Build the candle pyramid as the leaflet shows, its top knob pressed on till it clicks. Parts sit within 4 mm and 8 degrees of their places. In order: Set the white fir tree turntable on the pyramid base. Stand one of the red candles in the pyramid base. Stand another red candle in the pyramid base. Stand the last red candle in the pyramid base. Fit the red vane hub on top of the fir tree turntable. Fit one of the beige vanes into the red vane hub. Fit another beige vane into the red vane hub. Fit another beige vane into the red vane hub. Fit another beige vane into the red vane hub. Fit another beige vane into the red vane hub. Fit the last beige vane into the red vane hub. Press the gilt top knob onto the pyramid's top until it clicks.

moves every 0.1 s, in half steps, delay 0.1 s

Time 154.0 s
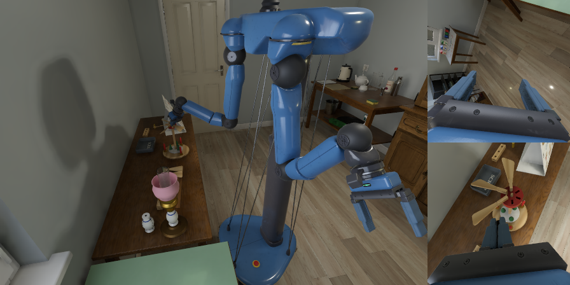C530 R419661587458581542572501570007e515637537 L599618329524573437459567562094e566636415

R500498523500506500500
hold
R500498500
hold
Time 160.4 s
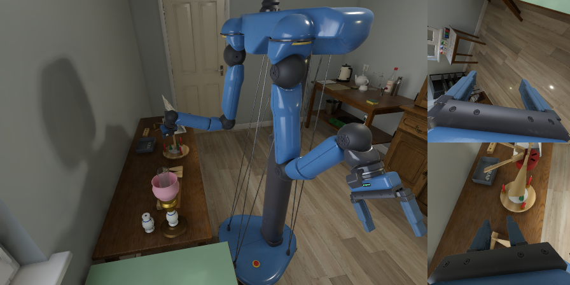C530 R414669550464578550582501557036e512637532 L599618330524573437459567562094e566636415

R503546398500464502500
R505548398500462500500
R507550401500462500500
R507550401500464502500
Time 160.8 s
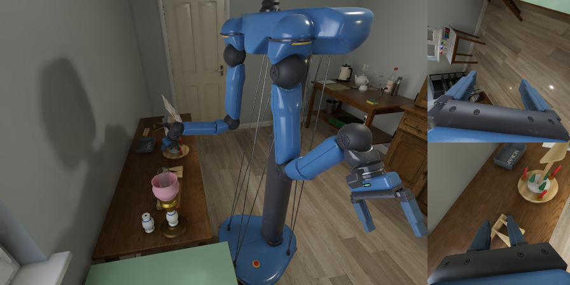C530 R416679527451577540563500578036e519637532 L599618329524573437459567562094e566636415

R509552399500464502500
R509552399500464500500
R509550399500466500500
R509548399500466500500
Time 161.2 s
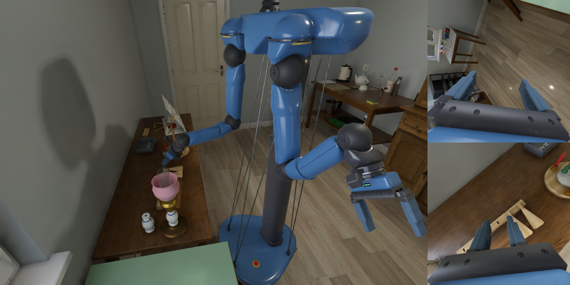C530 R418690505441577526540500592036e520637532 L599618329524573437459567562094e566636415

R512546398500466500500
R511542400498470500500
R509538409498472500500
R506528429500478500500
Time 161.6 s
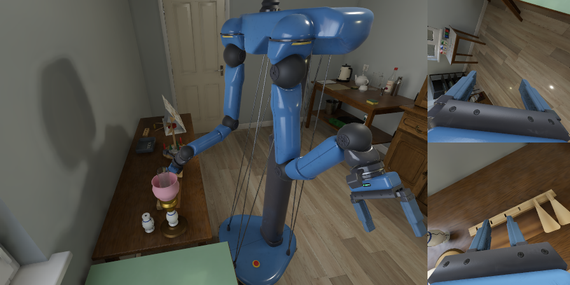C530 R420699483437577512518500598036e517637529 L599618329524573437459567562094e566636415

R504518452500486500500
R503508474
R501502494498498500500
hold
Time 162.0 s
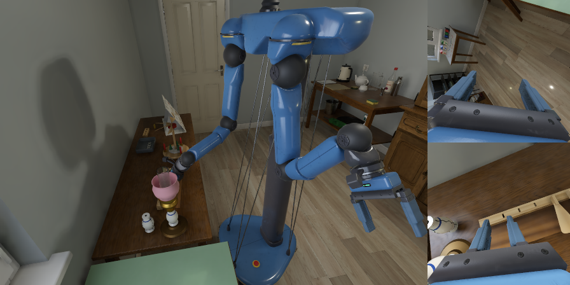C530 R421703474436576506509499600036e514636525 L599618329524573437459567562094e566636415

hold
R500500500 B500499500
B499495500
B498487500
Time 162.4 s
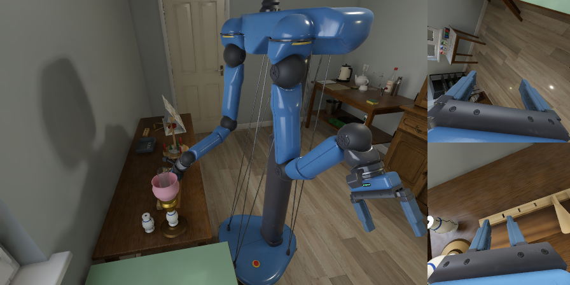C530 R421703475436576506509500600036e514637525 L599618330524574437459567562094e566636415

B496478500
B495470500
B493463500
B492456500
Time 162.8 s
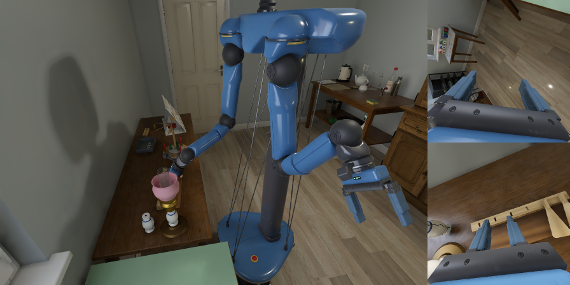C530 R419703484436576506509500600036e512637534 L597619339524574437459567562094e564635424

B491451500
B491449500
B490448500
B490447500
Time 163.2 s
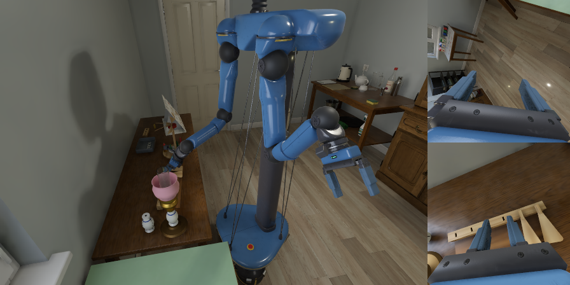C530 R416703507436576506509500600036e509637555 L594618362524573437459567562094e561636445

B490449500
B491452501
B492456501
B493461500
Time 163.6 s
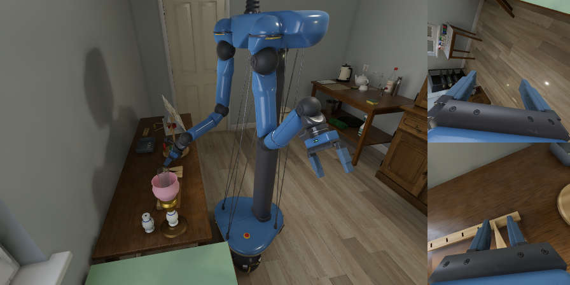C530 R412703529436577505508500600036e505637577 L590618385525573437459567562094e557636468

B494469499
B496477500
B498485500
hold
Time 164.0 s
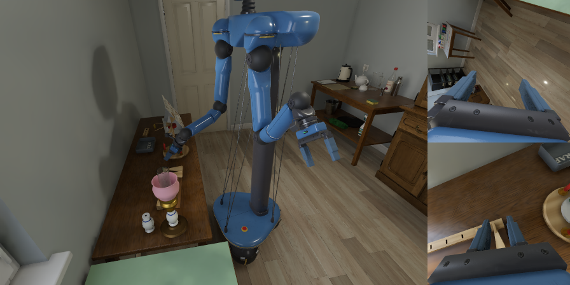C530 R410703543436577505508500600036e503637592 L588618398525573436459567562094e555636482

hold
hold
hold
hold
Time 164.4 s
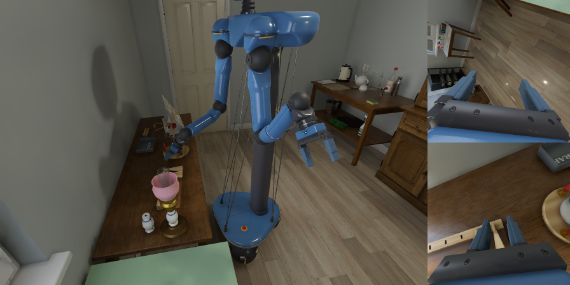C530 R410703542436576506508500600036e503637593 L588618397524574437459567562094e555636483

hold
R502502478500494500500 B500500500
R506506446500486500500
R510510420500482500500
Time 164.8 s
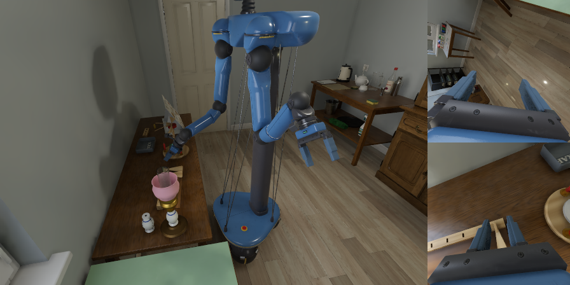C530 R410703539436576503505500600036e502636592 L588618398525573437459567562094e555636483

R512516412500480500500
R505520431500484500500
R502522461498490500500
R500514485
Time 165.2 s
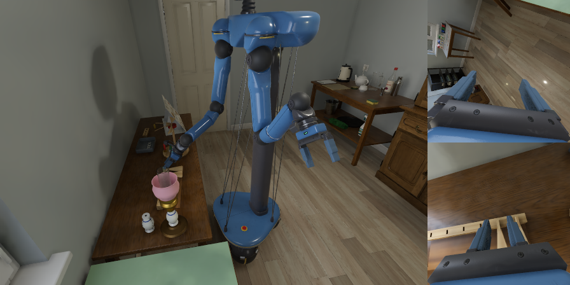C530 R412707523435576496493500600036e497635585 L588618397525574437459567562094e555636483

hold
hold
hold
hold
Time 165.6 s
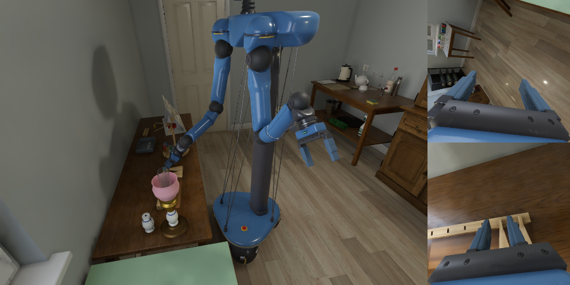C530 R412708522436576494492501600036e496634583 L588618398525573437459567562094e555636483

hold
R500500498
hold
hold
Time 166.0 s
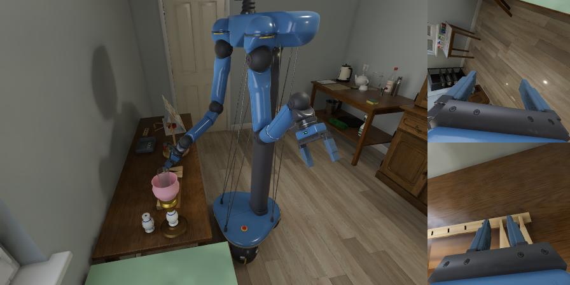C530 R412708522436576494492500600036e496634583 L588618397525574437459567562094e555636483

R500500500
hold
hold
R494518500500500500486
R489536501
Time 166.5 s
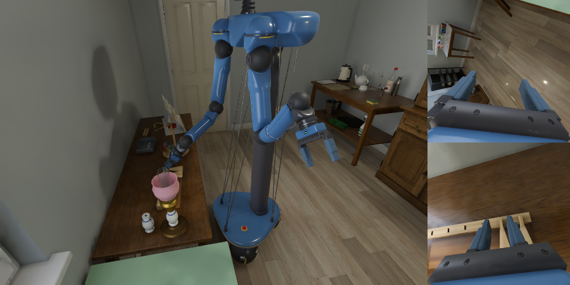C530 R412708522436576494492500600036e496634583 L588618398524573437459567562094e555636483

R485546500
R486548498
R490540499
R494528499
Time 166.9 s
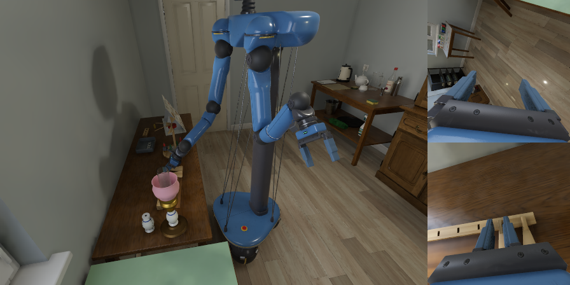C530 R409718522436576494492500600022e491632577 L588618398524573437459567562094e555636483

R498512500
R500502500
hold
hold
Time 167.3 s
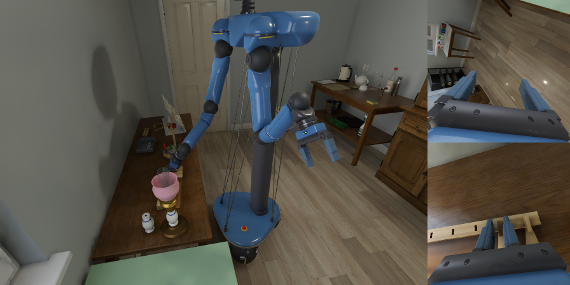C530 R408721521436576494492500600022e488630574 L588618397525573437459567562094e555636483

R500500500500500500478
hold
hold
hold
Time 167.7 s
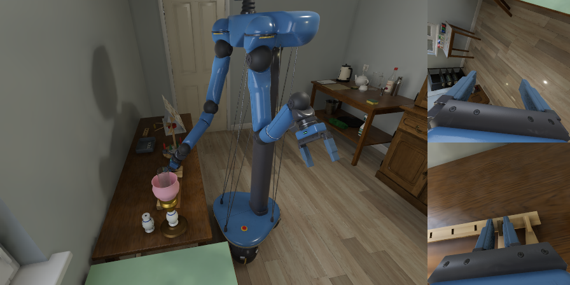C530 R408721521436576494492501600017e488630574 L588618398525573437459567562094e555636483

hold
hold
R500496500
R500486500
R501474502
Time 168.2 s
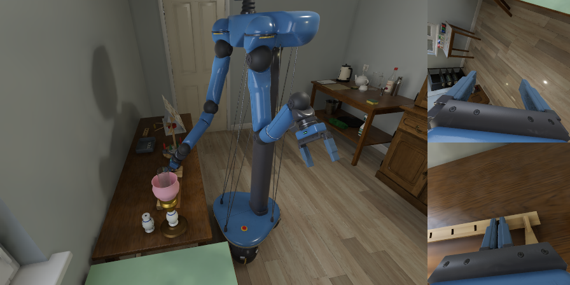C530 R408721521436576494492500600007e488630574 L588618398525573437459567562094e555636483

R503458505
R504444509
R503434519500502500500
R500428533500504498500
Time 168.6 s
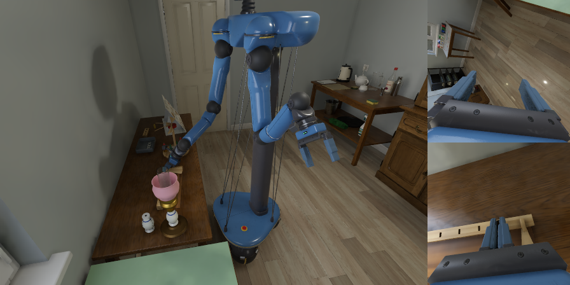C530 R408712522436576494491501600007e493633581 L588618397525573437459567562094e555636483

R499422543503506497500
R499418551503508497500
R500418558503510497500
R501418560503512497500
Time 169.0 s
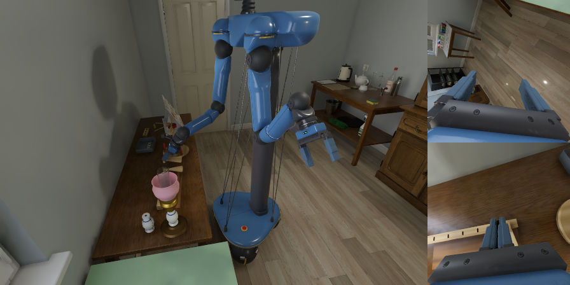C530 R409695531437578497495500600007e500636590 L588618398525573437459567562094e555636483

R503416561503510497500
R505416559503510497500
R511418561501510496500
R519422565500508498500
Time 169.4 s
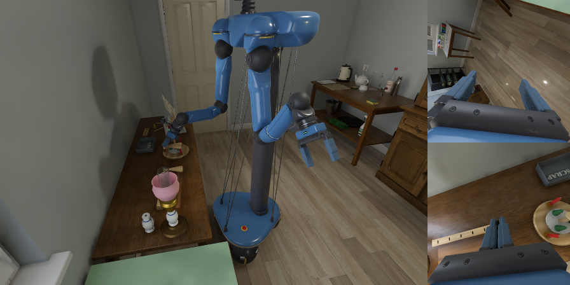C530 R410677544440580503503499600007e505637596 L588618398525573437459567562094e555636483

R522432574500508498500
R524444583500512498500
R520458592500516500500
R516468599500518500500
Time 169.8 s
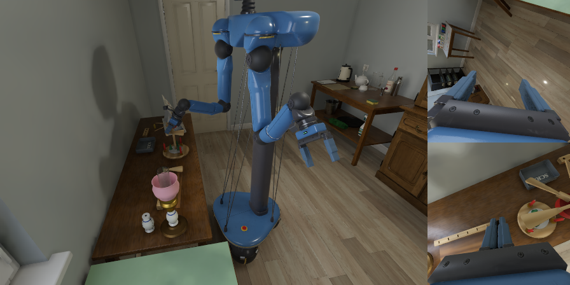C530 R415662560441581506509499600007e511637601 L588618398525573437459567562094e555636483

R513478602500520500500
R509488603500524500500
R507498601500524500500
R505506592500524500500
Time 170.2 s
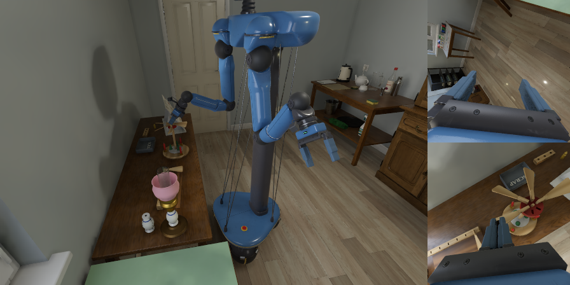C530 R418657582443581514523500597007e519637605 L588618398524573437459567562094e555636483

R502516566502518500500
R500520539502512500500
R499514518
hold
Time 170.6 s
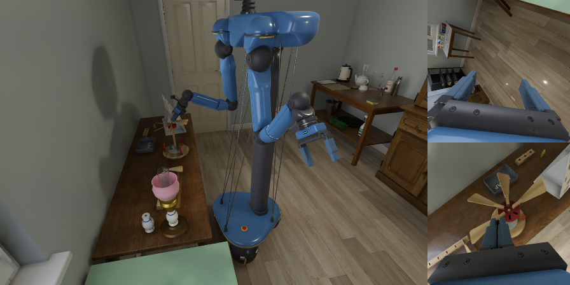C530 R419659597445581521536500593007e524636605 L588618398524573437459567562094e555636483

hold
hold
R499502506
R497504514500502500500
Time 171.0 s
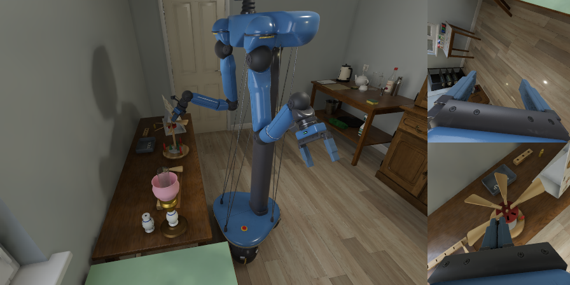C530 R418660597445581522537500593007e524636605 L588618398525573437459567562094e555636483

R494508523
R492510531500502500500
R495510528500502500500
R497508518500502500500
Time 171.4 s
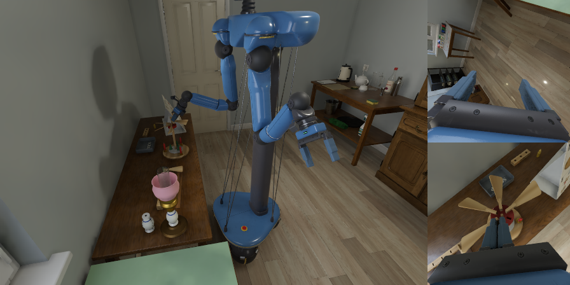C530 R417662603446581522538500593007e524636604 L588618398524573437459567562094e555636483

R498508508
R500508502
R500508500
R500508500
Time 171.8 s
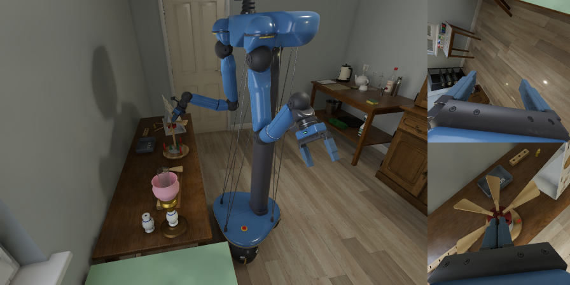C530 R417664604446581523538500592007e525636604 L588618398524573437459567562094e555636483

R500508500
R502508500
R502510500
R500510500
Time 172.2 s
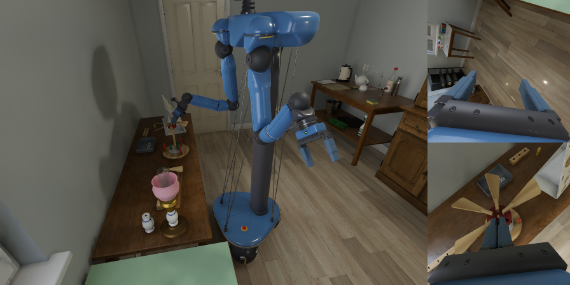C530 R417666604446581523539500592007e525636604 L588618398525573437459567562094e555636483

R500512500
R500514500
R500512500
R500510500
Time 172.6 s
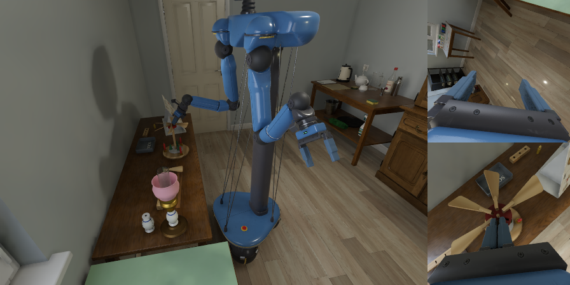C530 R417669604446581523538500592007e526636604 L588618398524573437459567562094e555636483

hold
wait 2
R500500500500500500510
R498500500500500500508
hold
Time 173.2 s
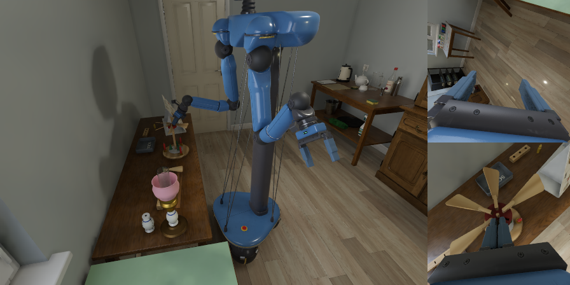C530 R417670604446581523539500592007e526636604 L588618398524573437459567562094e555636483

R500500500
hold
hold
hold
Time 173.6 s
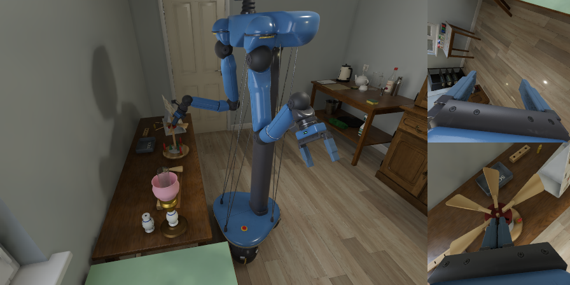C530 R417670604446581523539500592011e526636604 L588618398524573437459567562094e555636483

hold
R500496500
R504478499
R511458490500498500521
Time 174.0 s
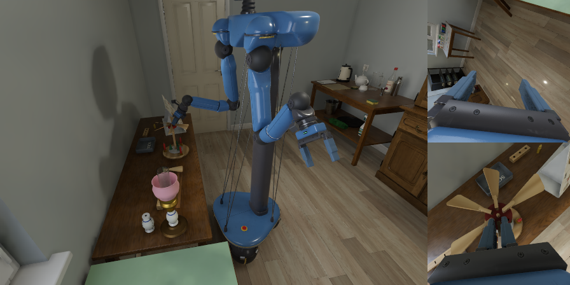C530 R417669604446581523539500592015e526636604 L588618398525573437459567562094e555636483

R516454461500490502500
R519460433501482502500
R517474409501474502500
R515490394501470504500
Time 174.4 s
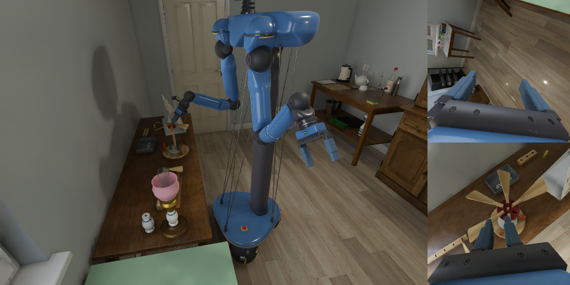C530 R421660594443580518529500596033e527636606 L588618398525573437459567562094e555636483

R510506387500470506500
R504520387499470506500
R496536394499474506500
R488550400499478506500
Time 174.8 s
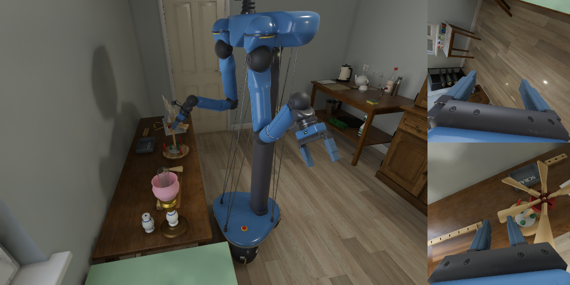C530 R422662570437577505508500600036e524636610 L588618398525573437459567562094e555636483

R484564411498482508500
R479574420498486508500
R476584432499490506500
R474590440499492506500
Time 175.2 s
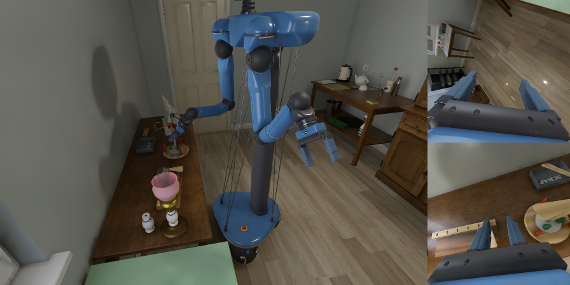C530 R418676551432574497496500600036e518637607 L588618398524573437459567562094e555636483

R475594446498494508500
R477594453499496506500
R481592462499496504500
R482582473499498504500
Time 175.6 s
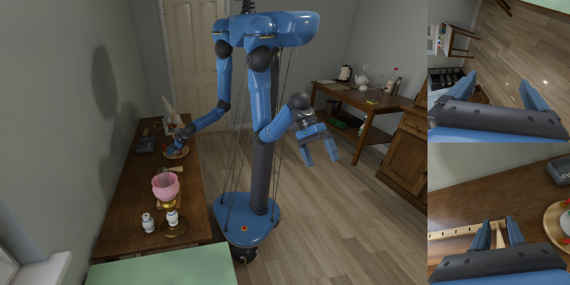C530 R413696539429570494492500600036e510637600 L588618398524573437459567562094e555636483

R486560484
R491538494500500502500
R496518499
hold
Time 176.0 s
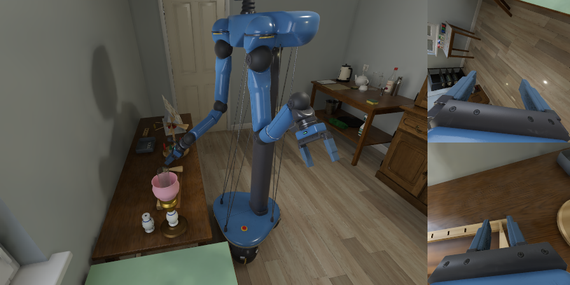C530 R410708536428569494492500600036e504637594 L588618397525573437459567562094e555635483

hold
hold
hold
R496520501500500500486
R490538499
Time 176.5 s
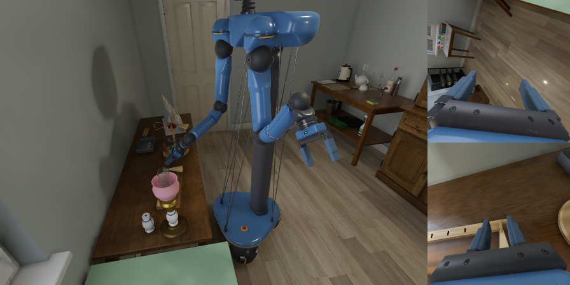C530 R410708536428569494492500600036e504637593 L588618398524573437459567562094e555636483

R486546498
R484546498
R487540501
R492528500
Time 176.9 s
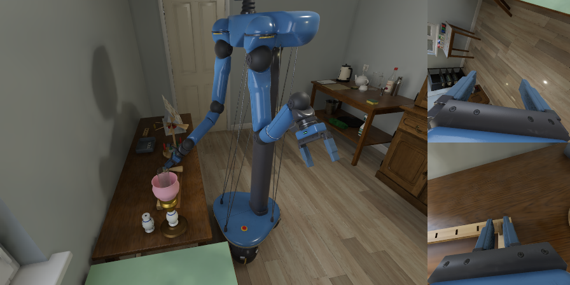C530 R407719536428569494492500600022e498635588 L588618398524573437459567562094e555636483

R496514499499498498500
hold
R502500500500500500500
hold
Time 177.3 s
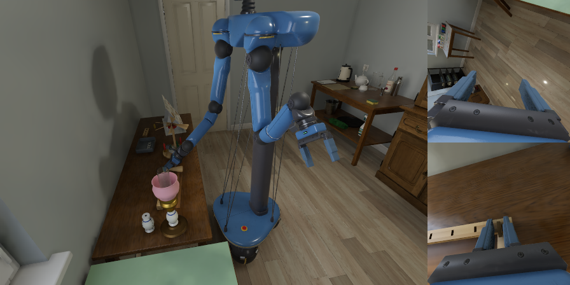C530 R406721536428569493491501600022e495634586 L588618398525573437459567562094e555636483

R500498500
hold
R500500500500500500478
hold
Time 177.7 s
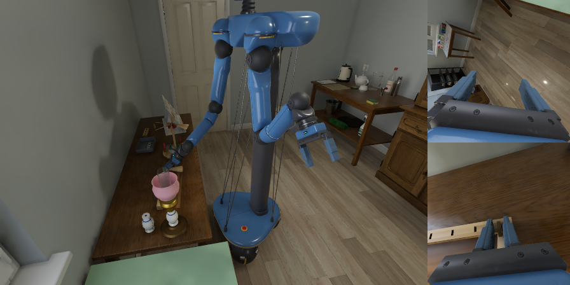C530 R406721536428569493491501600022e495634586 L588618398525573437459567562094e555636483

hold
hold
hold
hold
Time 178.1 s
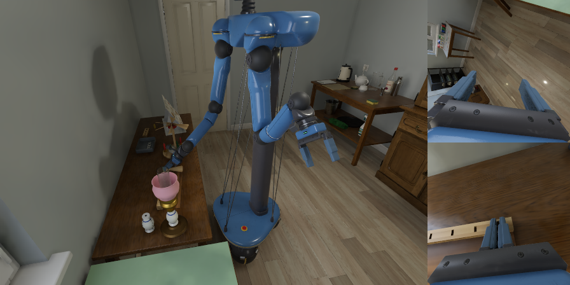C530 R406721536428569493491501600007e495634586 L588618398525573437459567562094e555636483

R500496500
R502484500
R503466503
R505444505500502500500
R505426512500504500500
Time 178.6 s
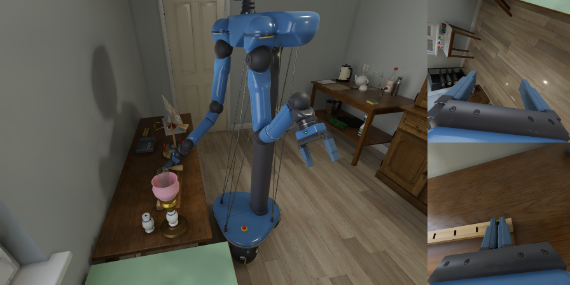C530 R407718536428569493491501600007e498635588 L588618397525573437459567562094e555636483

R509414521500508500500
R511406530500512498500
R516402535499516498500
R518400542499518498500
